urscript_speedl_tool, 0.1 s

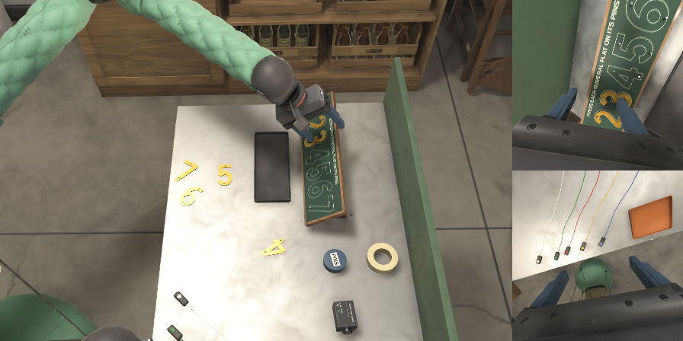R -203 892 176, 0 100 0, -8 0 -100, 110. L 126 985 773, 57 82 -1, -82 57 -1, 72. Camera 1071, -3 83 56, 100 3 0

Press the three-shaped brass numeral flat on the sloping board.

speedl(in_tool([0.000, 0.001, 0.000, 0.00, 0.00, 0.00]), a=5) # right
rq_move(0) # right
speedl(in_tool([0.000, 0.005, 0.027, 0.00, 0.00, 0.00]), a=5) # left
rq_move(88) # left
